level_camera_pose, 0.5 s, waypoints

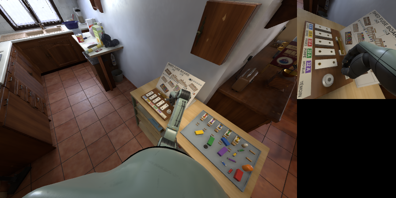R 213 709 561, 0 100 -1, 1 1 100, 16, tips 19 37 148, 30 71 149, 8 73 150, -14 52 67. Base. Camera 1614, 0 76 65, 100 0 0
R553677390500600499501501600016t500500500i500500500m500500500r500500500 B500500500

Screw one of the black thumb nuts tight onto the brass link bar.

R538676417500600500485500599001t500518495i499493498m500490496
